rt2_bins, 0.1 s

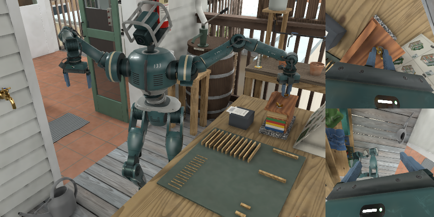R 350 -300 327, 0 0 -100, 0 -100 0, 110. L -45 775 179, 0 2 -100, -20 98 2, 20. Base. Camera 1591 448 920, -85 -21 -47, -23 97 -3

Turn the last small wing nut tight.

0 128 128 128 128 128 128 0 128 128 128 128 128 122 210 128 128 128
